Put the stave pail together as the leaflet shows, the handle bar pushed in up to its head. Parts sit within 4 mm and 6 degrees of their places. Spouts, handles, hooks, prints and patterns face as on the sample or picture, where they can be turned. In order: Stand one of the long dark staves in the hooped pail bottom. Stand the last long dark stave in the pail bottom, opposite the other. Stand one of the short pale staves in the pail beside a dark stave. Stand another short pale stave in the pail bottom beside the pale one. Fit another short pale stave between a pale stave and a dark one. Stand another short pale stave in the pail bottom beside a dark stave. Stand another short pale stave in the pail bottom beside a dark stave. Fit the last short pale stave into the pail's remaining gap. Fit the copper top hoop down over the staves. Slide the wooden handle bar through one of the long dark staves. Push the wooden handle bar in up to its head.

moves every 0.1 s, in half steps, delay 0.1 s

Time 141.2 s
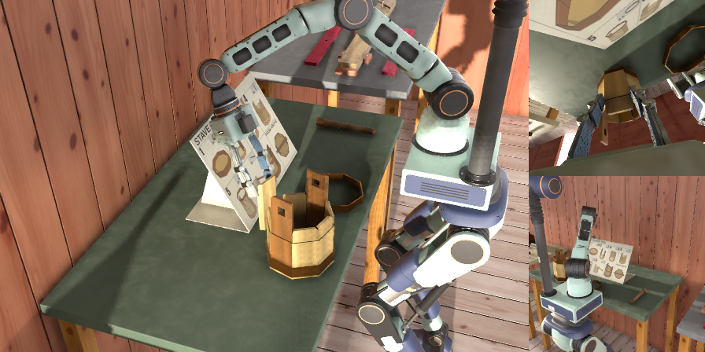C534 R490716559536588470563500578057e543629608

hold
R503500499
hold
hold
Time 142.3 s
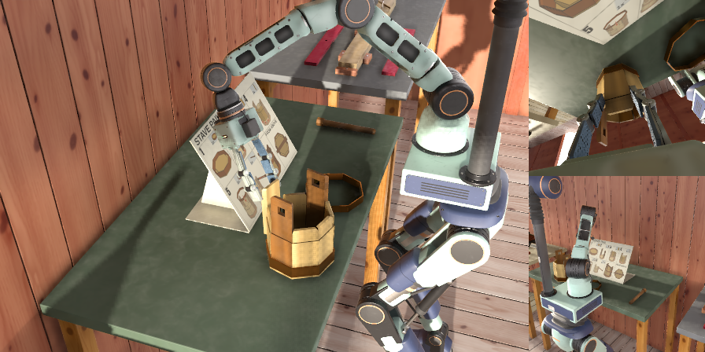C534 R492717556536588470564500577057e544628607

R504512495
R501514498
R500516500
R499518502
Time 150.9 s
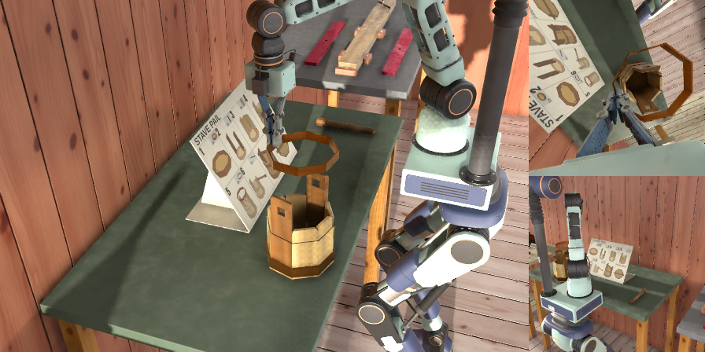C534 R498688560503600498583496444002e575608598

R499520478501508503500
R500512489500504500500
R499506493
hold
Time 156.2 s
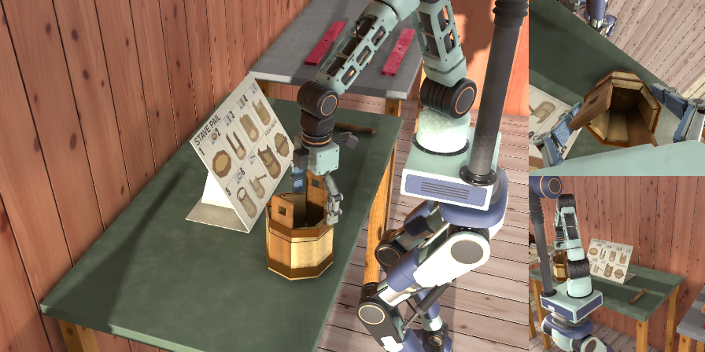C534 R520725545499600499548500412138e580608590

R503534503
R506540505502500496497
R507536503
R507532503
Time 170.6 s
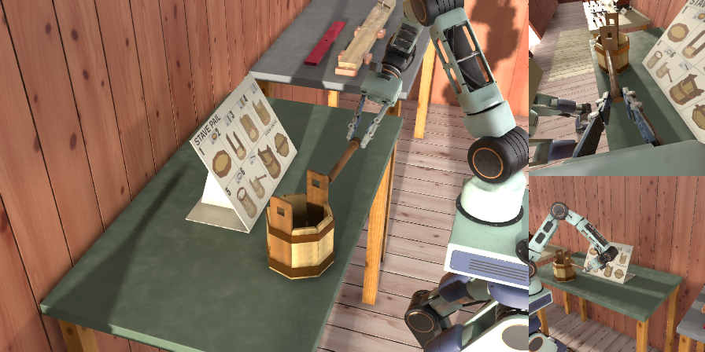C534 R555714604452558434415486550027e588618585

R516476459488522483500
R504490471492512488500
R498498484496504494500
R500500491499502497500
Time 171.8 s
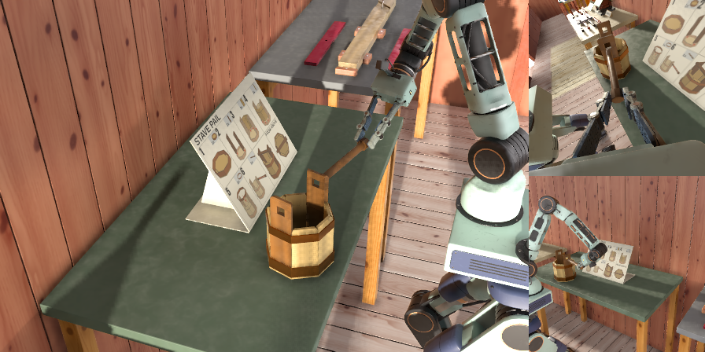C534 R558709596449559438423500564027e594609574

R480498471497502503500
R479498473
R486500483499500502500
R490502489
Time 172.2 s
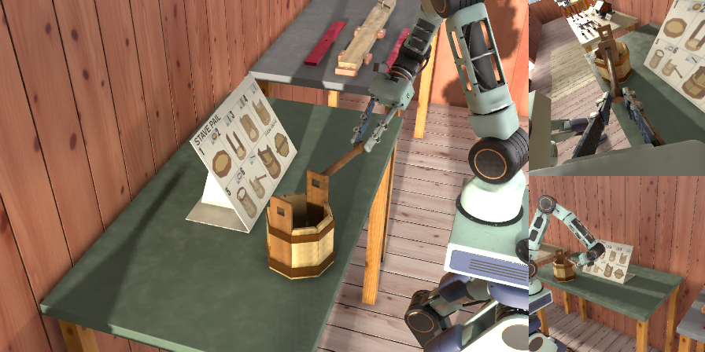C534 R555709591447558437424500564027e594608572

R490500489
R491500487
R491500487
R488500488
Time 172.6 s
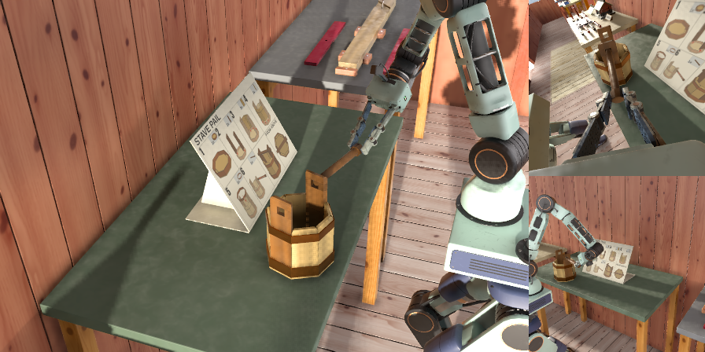C534 R552709589447558437424500564027e594608570

R490500489
R494500493
hold
hold
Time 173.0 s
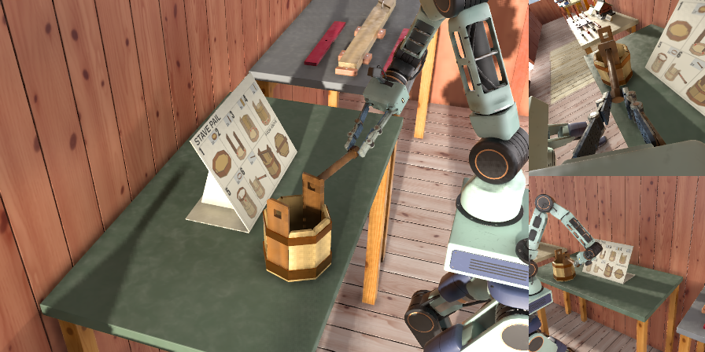C534 R551710587447557437424500564027e595607569

hold
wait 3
R500504500490500508510
R500506500478500519500
R499508502472500523500
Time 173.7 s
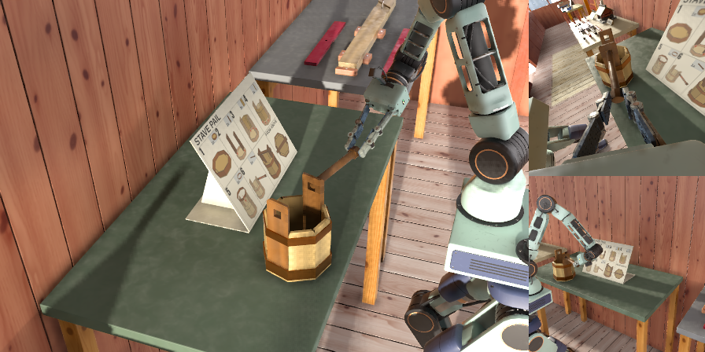C534 R551710586445552435424500564030e593608571

R501508503475500522500
R502506501475500522500
R500506500475500522490
R500508500475500522500e494554567
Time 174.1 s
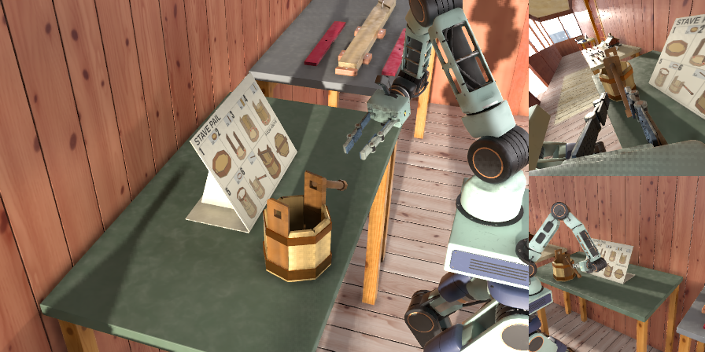C534 R551711587438529427423500564037e587618586

R499508502475500522500e509552568
R500506500475500522500e518552567
R498506499476500520500e521550560
R499504497486500511500
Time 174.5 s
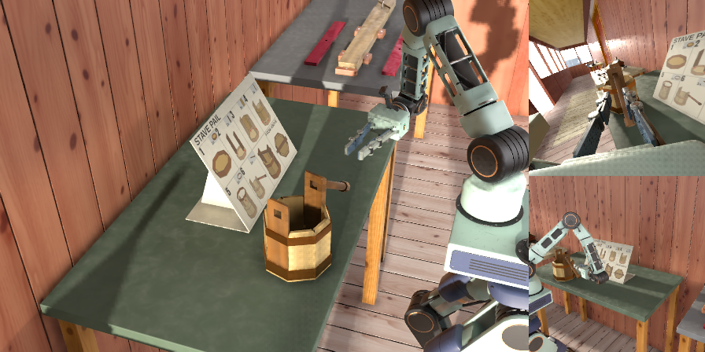C534 R550713587436504423423500564027e588630601

hold
R501500498500500500500
hold
R499500502500500500473
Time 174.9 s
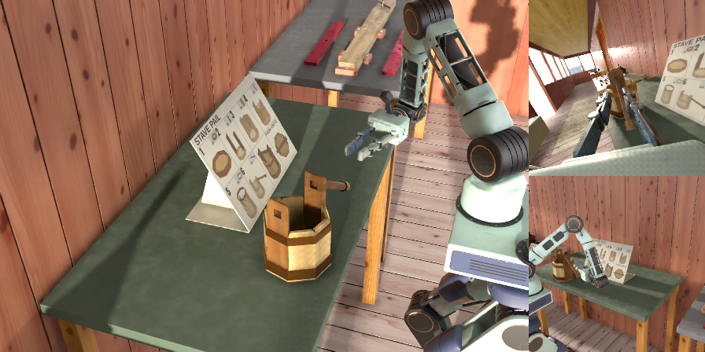C534 R550713587436498423423500564027e589634605

R500500500503500499500e509492500
R500500500503500497500e514488498
R502500501503500497500e510492498
hold
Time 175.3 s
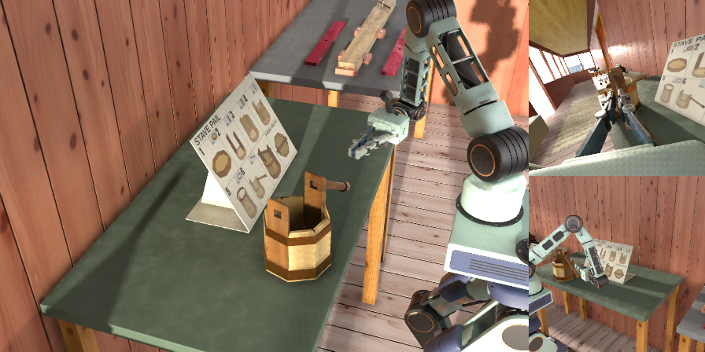C534 R550713587436500423423500564000e591633605

hold
hold
hold
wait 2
R508500510e518502508
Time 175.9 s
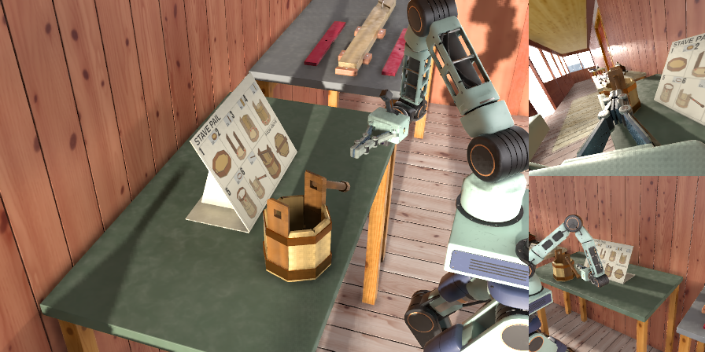C534 R551713587436501423423500564000e591632605

R517500521501500498500e536498512
R514496517510500492500e538476493
R506494507518500484500e531450466
R502492501524500480500e520442450
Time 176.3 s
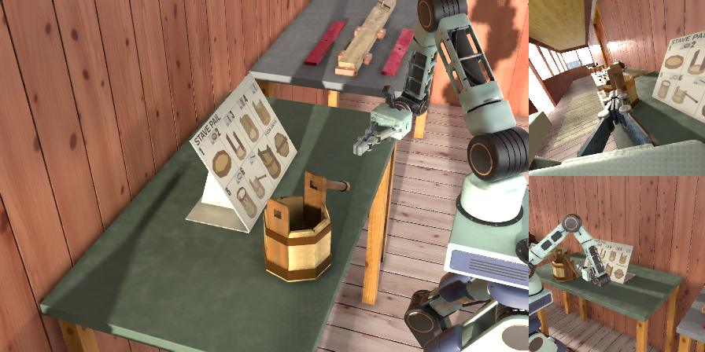C534 R553713590436507423423500564000e597631605

R501494503525500478500
R501494503525500478500
R501492503524500480500
R503492503524500480500
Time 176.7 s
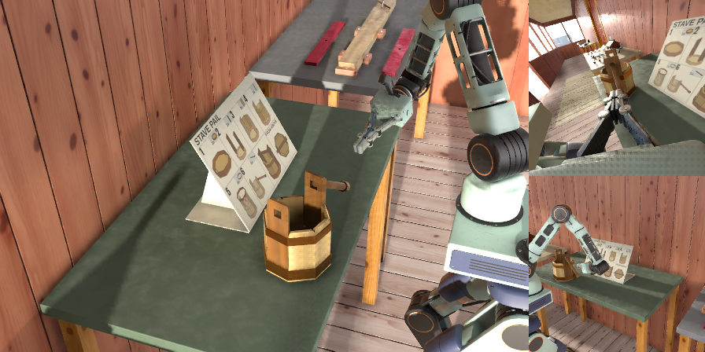C534 R553711590439531427423500564000e600619594

R501494503522500479500
R501492503522500479500
R501492503522500479500
R502496501515500487500
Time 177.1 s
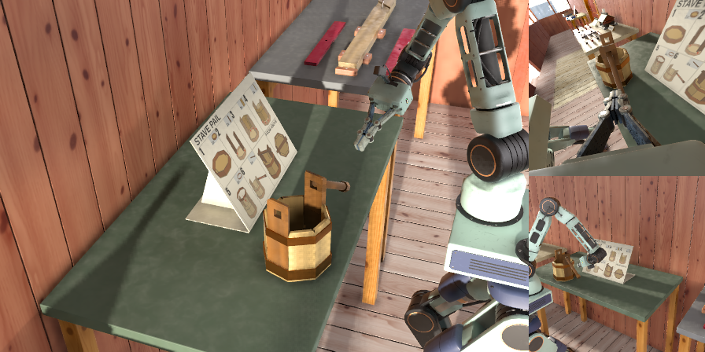C534 R554710591445552435423501564000e602610580

hold
hold
hold
hold
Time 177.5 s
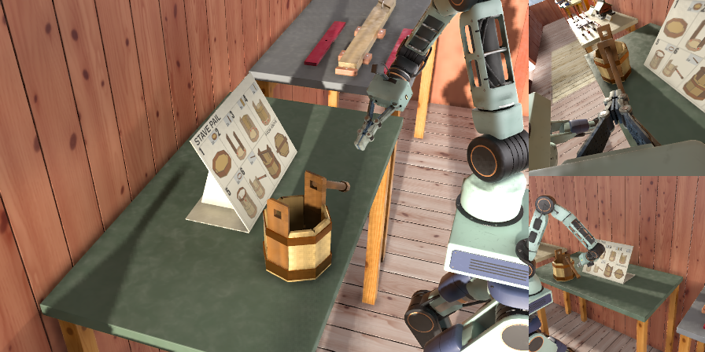C534 R554710591448557437423501564000e603607575

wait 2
R496516498493498506540
R493532497485496513540
R490550498477496518540
R488556497473496521540
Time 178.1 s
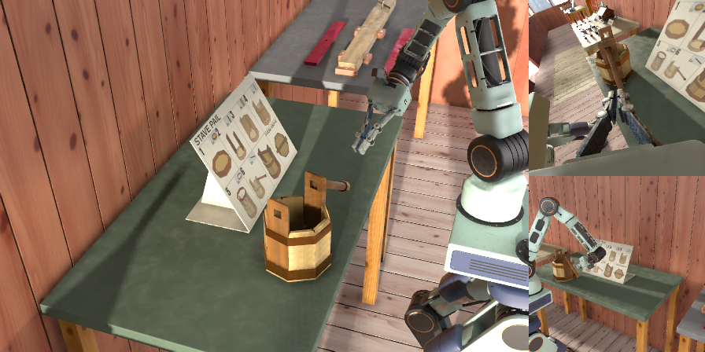C534 R553713591446551433422501563011e601611581

R486560496472496523500
R487560494471496524500
R489560495472496523500
R488556497476496520500
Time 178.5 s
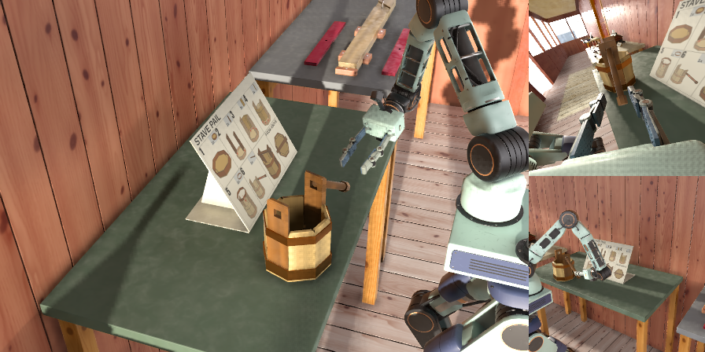C534 R550726590442526423420501560051e595629604

R491544496480496515500
R495530498485498513500
R498516499
hold
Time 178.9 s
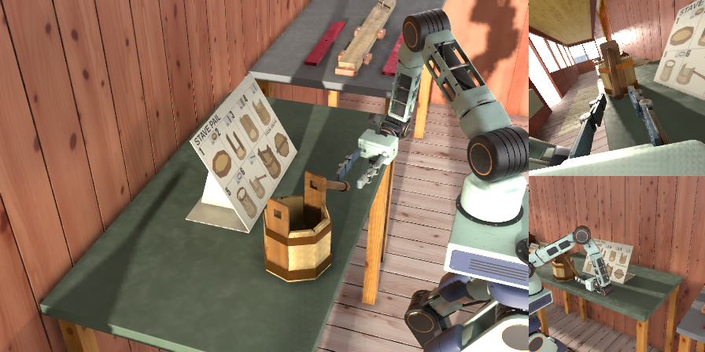C534 R548735589443506418418500558051e593649617

hold
hold
hold
hold
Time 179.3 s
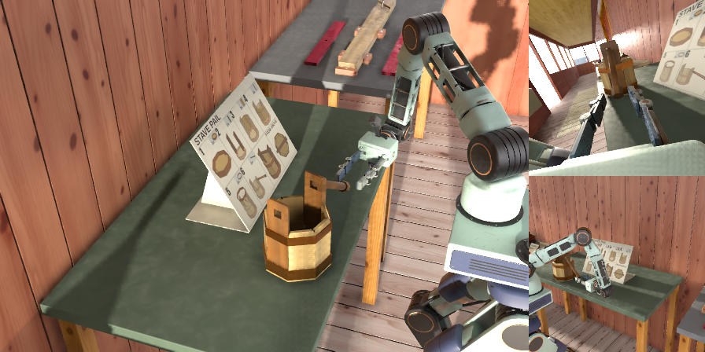C534 R548736589442505419419499558051e593650617

hold
R488504483498500499500
R475506469
R474504466
R480502476
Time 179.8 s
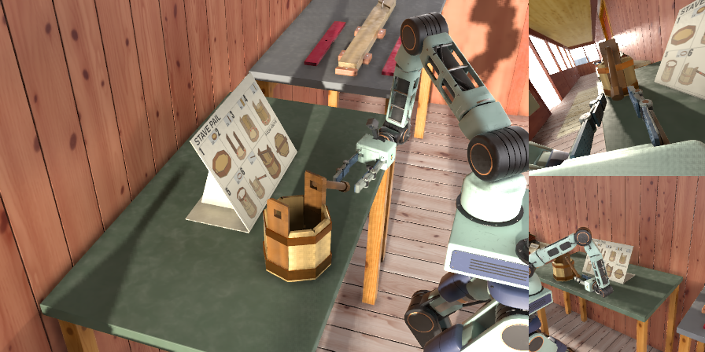C534 R546737586442505419418500558051e591650617

R491500487
R497500497
hold
hold
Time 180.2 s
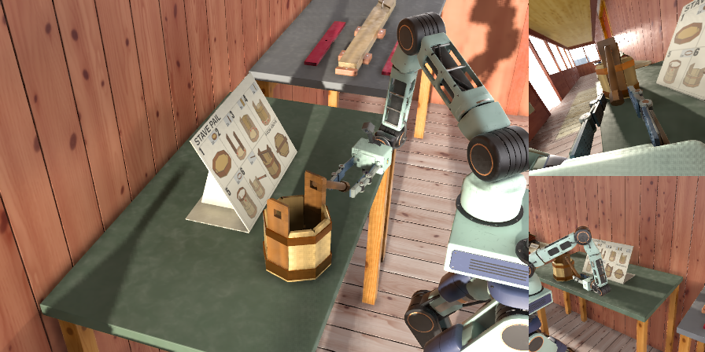C534 R543737582442505419418500558051e589649616

R500500500500500500460
R500500500500500500460
R500500500500500500460
R500500500500500500460
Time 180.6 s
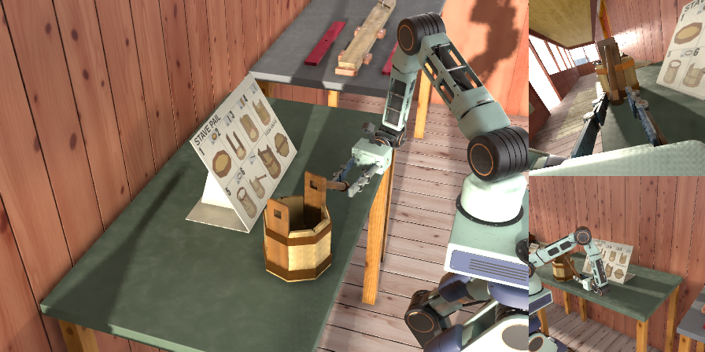C534 R543737582442505419418500558034e589649616

hold
hold
hold
hold
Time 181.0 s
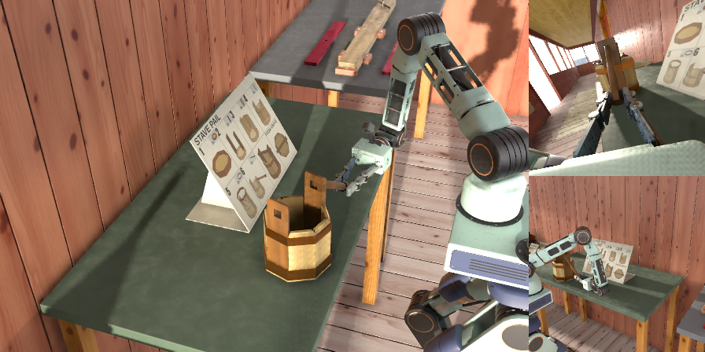C534 R543737582442505419419500558027e589649616

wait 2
R502496501503500499500
R505490504506502496500
R508480506513502491500
R511470509517502486500
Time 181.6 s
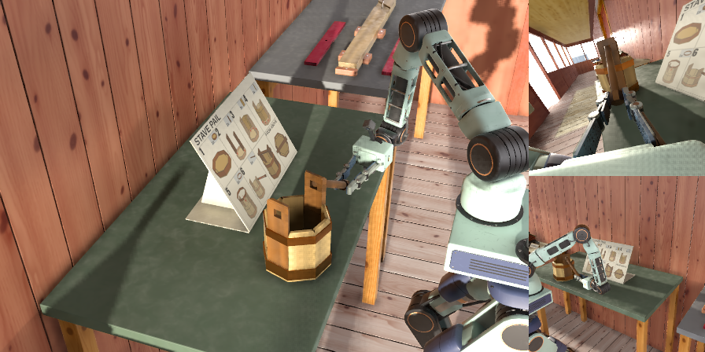C534 R544736583441509419419500559027e590647615

R513460510523502484500
R515456511523504482500
R514452508524504480500
R510448507524504480500
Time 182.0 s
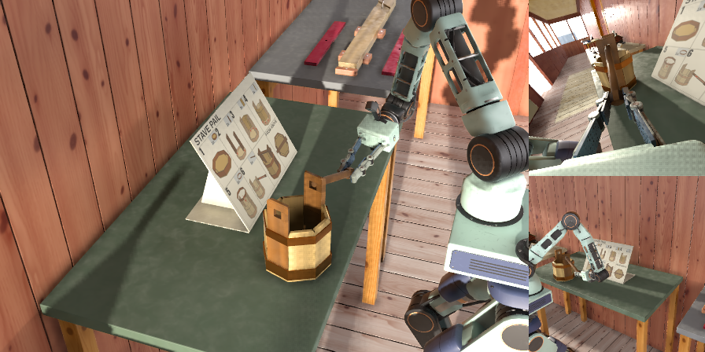C534 R547727585442531425421500561027e593629602

R507448503523502482500
R508450501522502481500
R505456498518504484500
R503460497517502488500
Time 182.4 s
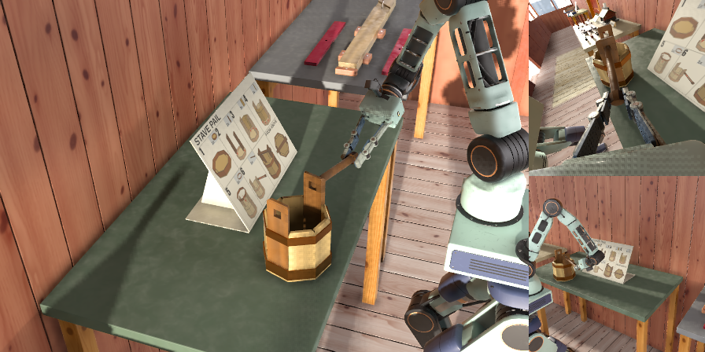C534 R549716586447553434422500563027e599611581

R501472498510502492500
R500488500504500495500
hold
hold
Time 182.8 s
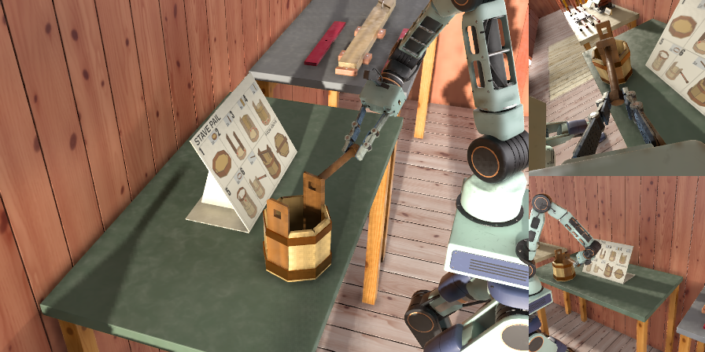C534 R549711585450561439423500564027e603605570

R500500500
hold
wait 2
R501502498489500510508
R501504498476500520500
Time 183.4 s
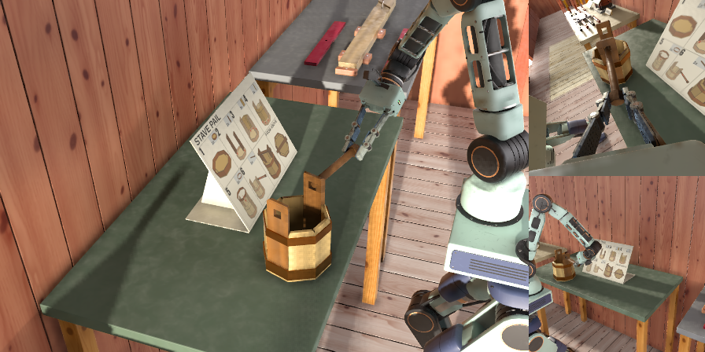C534 R549711585450561439423500563027e603606571

R500504500471500524500
R499504497472500523500
R500502496472500523500
R501502498472500523500
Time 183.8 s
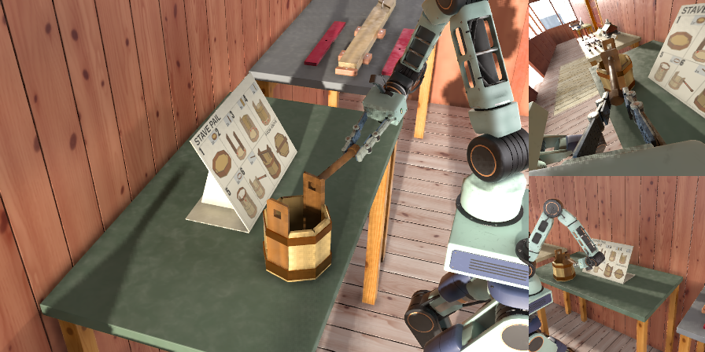C534 R549712585442540429423500564028e599613585

R501502498472500523500
R499504497472502523500
R499504497474502523500
R499502497475500522500
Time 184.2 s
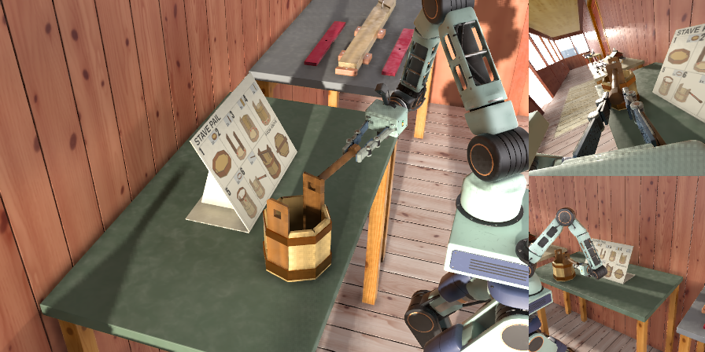C534 R549713585437514424423500564028e597624599

R501502498485500513500
hold
hold
hold
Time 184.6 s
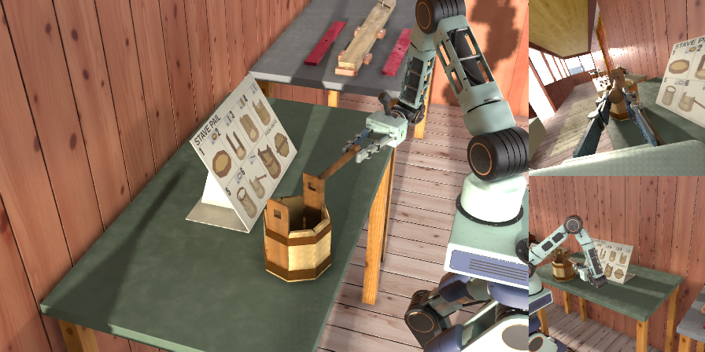C534 R549713584436498423423500564027e597632607

R500500500502498496490
R500502500504498495500
hold
R500500500501500498500
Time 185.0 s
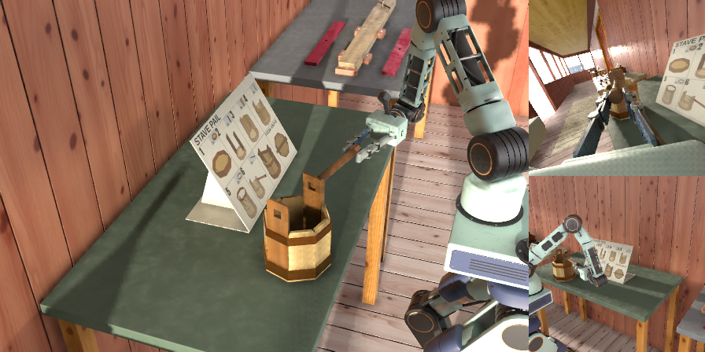C534 R549713584436500423423500564027e597631606

hold
hold
hold
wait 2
R497502501531500538500
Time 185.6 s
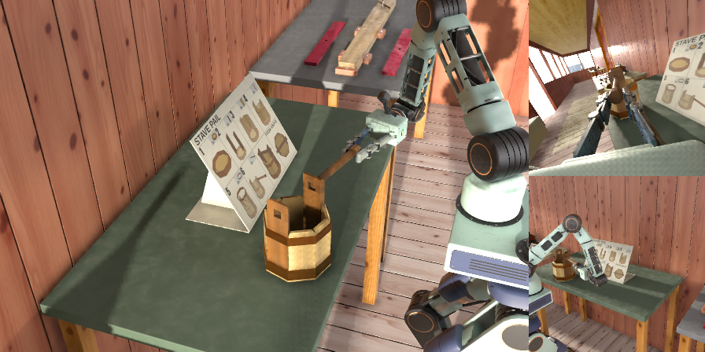C534 R549713584436501423423500564027e597631606

R493504501562498576500
R492502503576498589500
R495498502576500589500
R496496500574502588500
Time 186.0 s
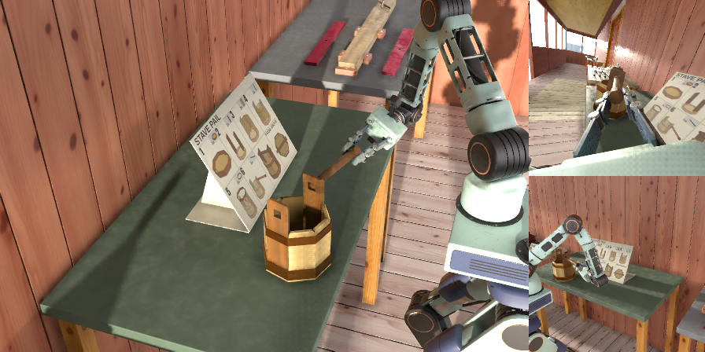C534 R548714585437500423435445553027e601632608

R496494500574500588500
R497494501576500589500
R498494499576500589500
R499494497575500591500
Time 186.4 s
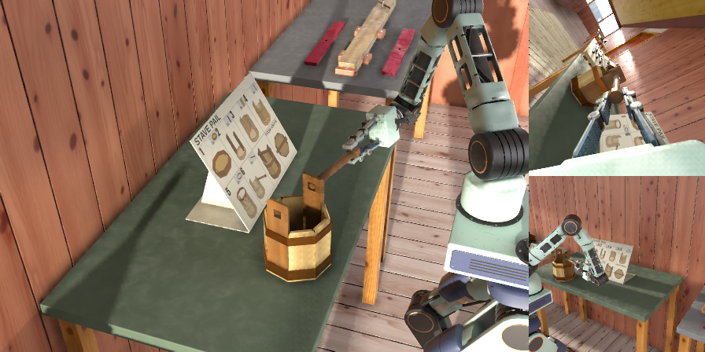C534 R547712585437501423490401507027e608631609

R499494497564500577500e523498502
R498498499511500514500
R498502499456502447500
R498506499430502418500
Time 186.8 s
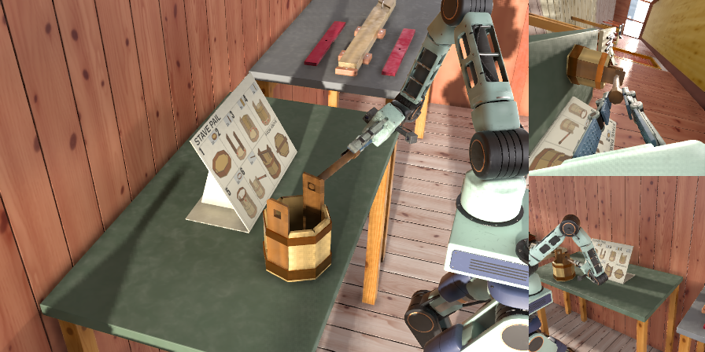C534 R547712584436501423533410472027e612631609

R498508499424502411500
R499508497424500411500
R500506496424500411500
R500504496427502410500
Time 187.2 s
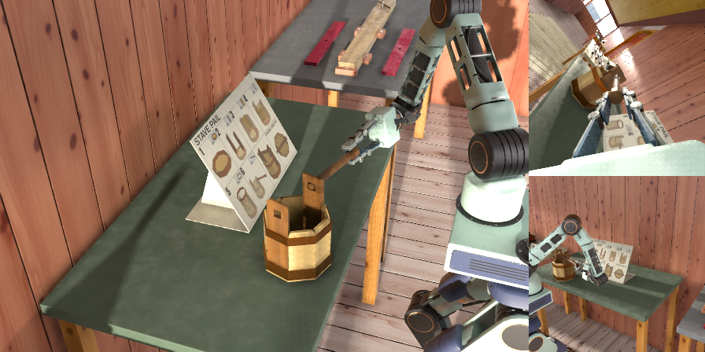C534 R547713584436500423470408524027e605631609

R502504495426500412500
R502504495424500411500
R502502495425500409500
R503500493425500409500
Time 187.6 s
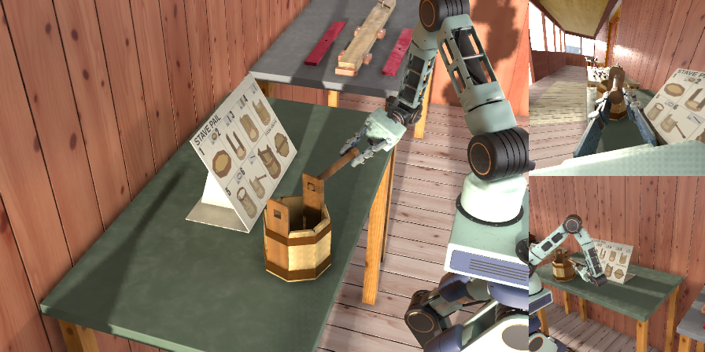C534 R547714583436500423427470561027e598632607

R503498493425500409500
R502498495426500412500e493496492
R502496495427500410500
R502494495427500410500e502494496
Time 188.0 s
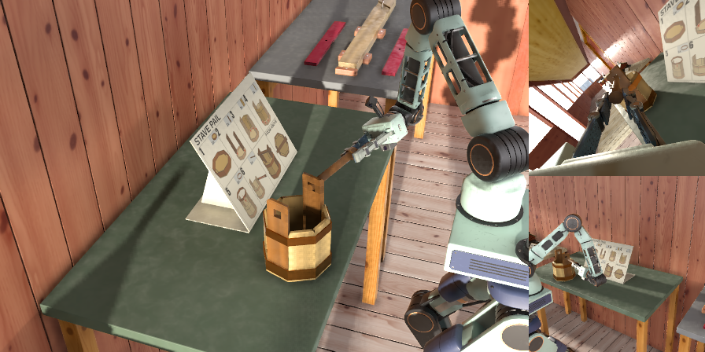C534 R548714582436500423436555553027e594631605

R500494496426500412500
R501496498426500412500e503496497
R499494497424500411500
R500494500425500409500e506494496
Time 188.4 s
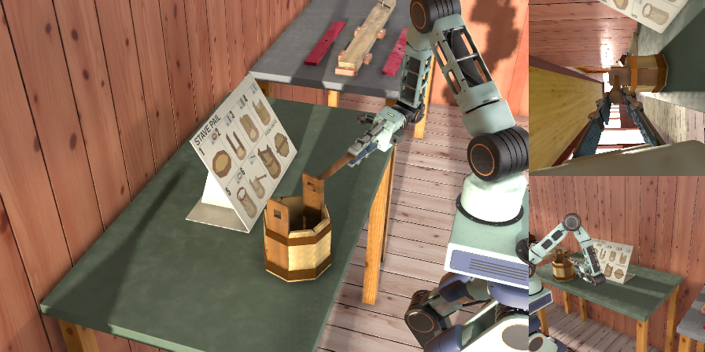C534 R548713581436500423491599508027e593630604

R496494498436500423500
R498498499487500485500e512498503
R499504497544500553500
R501506498570500584500
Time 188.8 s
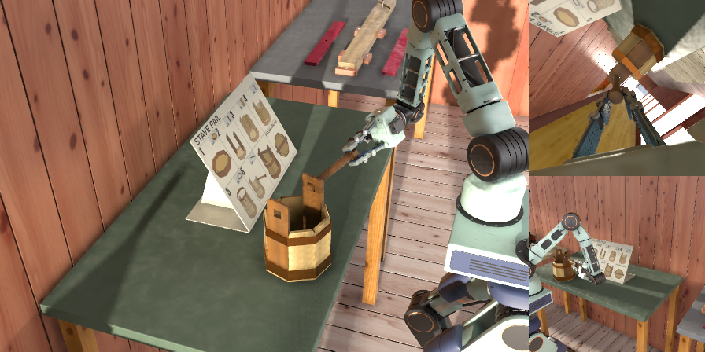C534 R547712581436500423535589472027e594629603

R499506497575500591500
R498506499576500589500
R498506499574500588500
R496506500574500588500
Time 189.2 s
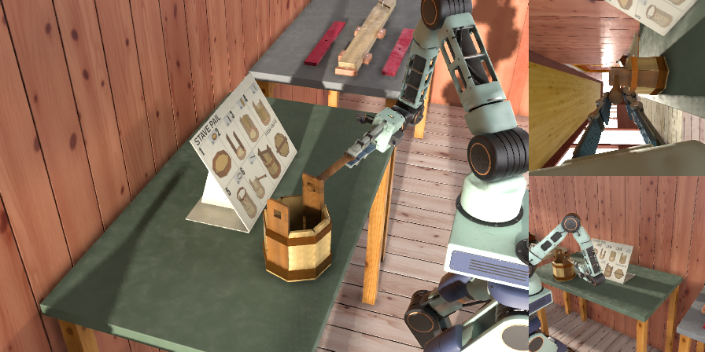C534 R547713580436500423471593524027e600630606

R495504502576500589500
R494502504576500589500
R494502504570500584500
R497502503542500552500
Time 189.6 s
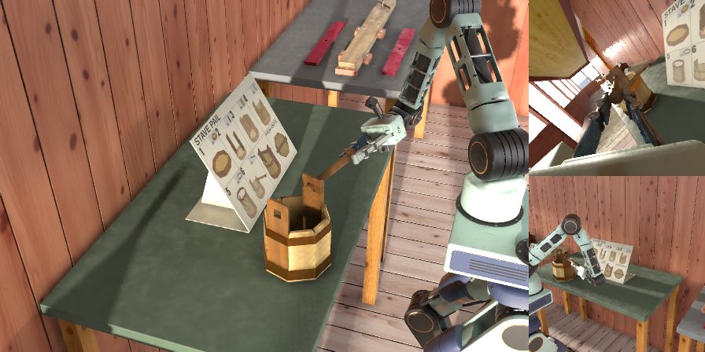C534 R546714581436501423427530561027e606631608

R497500501516500518500
hold
hold
hold
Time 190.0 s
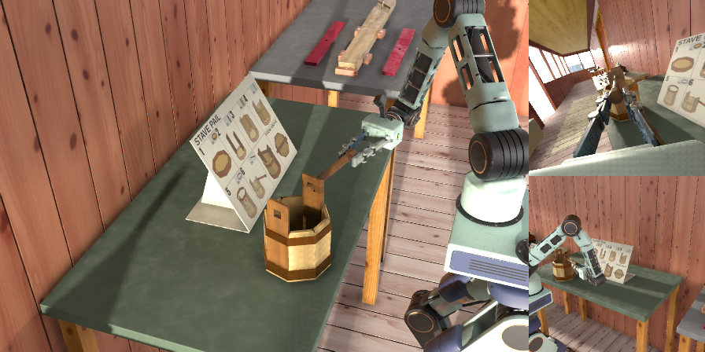C534 R546714581436500423423500564027e608632609

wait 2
R498500499532500536500
R494498499563500575500e533504510
R493498501572500588500
R495496502574500588500
